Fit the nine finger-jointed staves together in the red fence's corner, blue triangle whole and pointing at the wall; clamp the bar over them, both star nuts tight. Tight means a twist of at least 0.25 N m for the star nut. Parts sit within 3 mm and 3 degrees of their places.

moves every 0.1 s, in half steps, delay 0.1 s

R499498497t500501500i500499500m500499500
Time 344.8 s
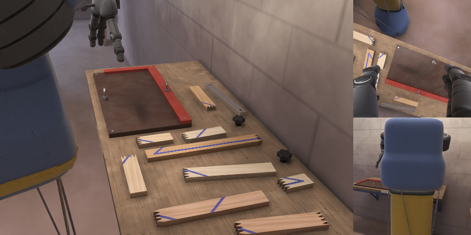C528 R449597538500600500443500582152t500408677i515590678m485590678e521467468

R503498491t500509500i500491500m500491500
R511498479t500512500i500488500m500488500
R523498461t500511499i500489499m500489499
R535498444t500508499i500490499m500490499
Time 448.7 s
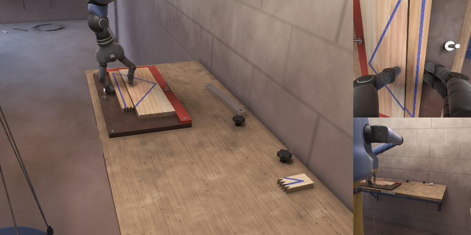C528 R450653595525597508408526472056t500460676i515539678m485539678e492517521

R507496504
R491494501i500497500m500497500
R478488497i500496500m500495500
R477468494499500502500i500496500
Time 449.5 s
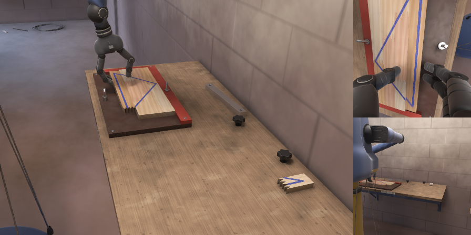C528 R447643594522597507407523472056t500460676i515538678m485538678e494511518

Re501492498
hold
hold
hold
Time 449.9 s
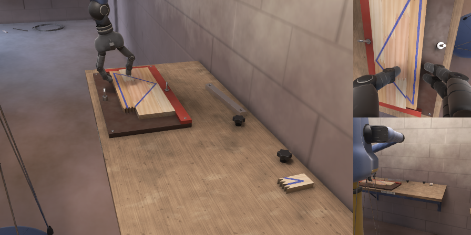C528 R447642594520598507406521472056t500460676i515539678m485538678e494509518

hold
R509498491500496500500
R522498478500492500500
R539498458499488502500
R553498442499482504500
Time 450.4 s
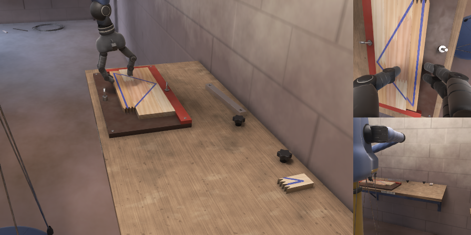C528 R450642592520598507407521469056t500460676i515539678m485538678e495509514

R571496427499476504500
R583494416499472504500e536486367
R587494411499470504500e530482360
R587496409499470504500e522486358
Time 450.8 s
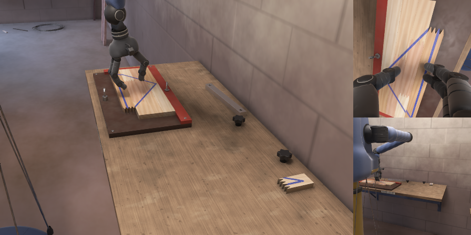C528 R465642577516598509413519454056t500460676i515539678m485538678e503506490

R587496409497472503500e515488362
R587496409497472503500e507488365
R589494410497470503500e500488367
R588496407497470503500e494490374
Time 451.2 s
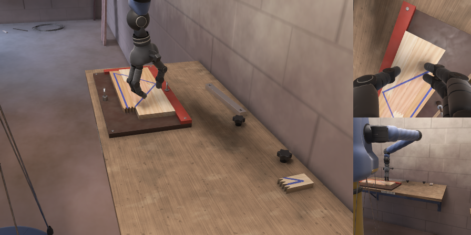C528 R484641558512599510425516436056t500460676i515539678m485538678e506502461

R587494411497472503500e489488387
R587494411497472501500e486490396
R585496410497470501500e484516398
R587494411496470501500e482526397
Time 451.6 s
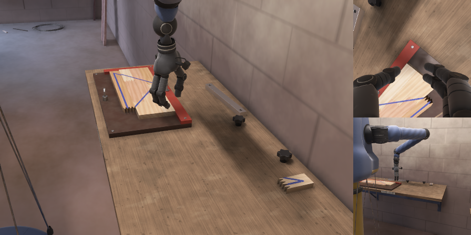C528 R503641538507599511441513420056t500460676i515539678m485538678e504500436

R587496409495472503500e481512418
R589496410495472503500e481502430
R586496413496472501500e482520435
R586494413496470499500e483520444
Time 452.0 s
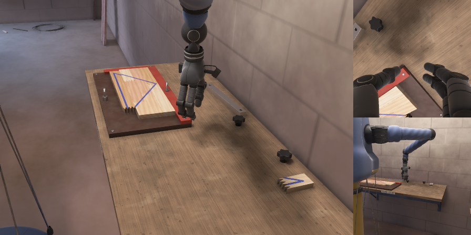C528 R523641518503600509460510409056t500460676i515539678m485538678e500502417

R585496408496470501500e486504460
R587494411496470501500e489494471
R587494411494472498500e492494480
R586492413494472498500e494500485
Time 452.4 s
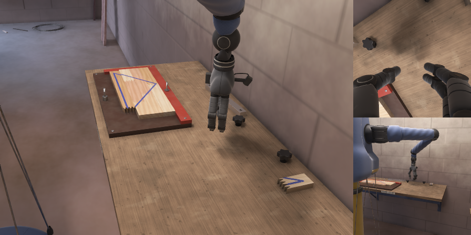C528 R542640498500600507481507402056t500460676i515539678m485539678e497503407

R587492411494472498500e496520486
R585496408494472498500
R585496408494470498500
R586494413494470498500e506516513
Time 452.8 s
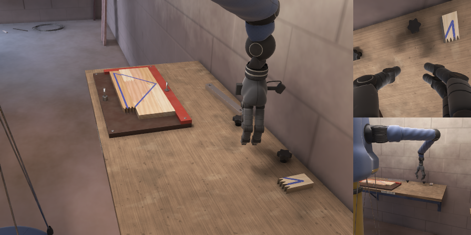C528 R564640476499600504505504400056t500460676i515539678m485539678e495504403

R585496415494472498500e509524518
R581502415494472498500
R568516428495476496500
R552532446495482496500
